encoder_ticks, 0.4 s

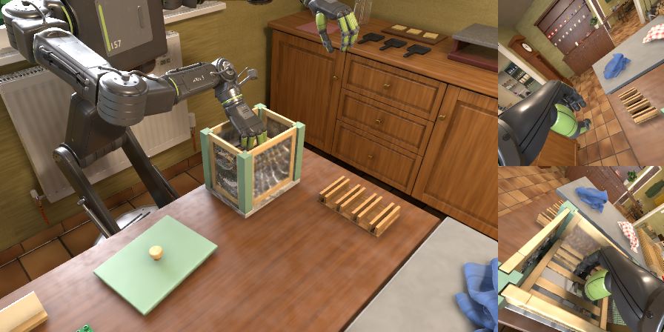R joints 75 7 -98 95 37 -91 105, 475 43 127, 2 -1 -100, 98 -21 2, 9, tips 15 33 124, 24 57 125, 6 58 125, -10 43 56, -22 42 51. L joints 74 63 -59 107 57 -59 35, 582 284 361, 34 -6 -94, -93 16 -34, 24, tips 16 -27 124, 21 -66 125, 4 -66 125, -13 -67 122, -28 -69 109. Torso joints 454. Base. Camera 947 -663 720, -45 66 -60, 83 56 -1
2904,2129,932,3131,2471,1010,3237,9,15,33,124,24,57,125,6,58,125,-10,43,56,-22,42,51,2894,2764,1379,3260,2700,1372,2448,24,16,-27,124,21,-66,125,4,-66,125,-13,-67,122,-28,-69,109,454,0,0,2048

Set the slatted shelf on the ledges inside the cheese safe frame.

2884,2125,920,3114,2451,1027,3242,0,17,46,120,22,50,123,6,52,122,-11,43,56,-22,42,51,2892,2764,1378,3260,2699,1374,2449,24,15,-27,124,22,-66,125,4,-66,125,-13,-67,122,-27,-69,109,455,0,0,2048
